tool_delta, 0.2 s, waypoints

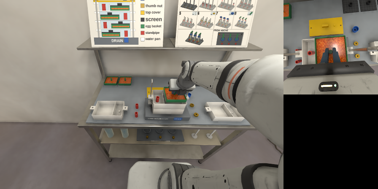R 188 391 440, 0 87 49, 100 0 -1, 12. Base. Head 1 43. Camera 572, 0 68 73, 100 0 0

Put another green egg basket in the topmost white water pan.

R497500506500499500488 B500500500
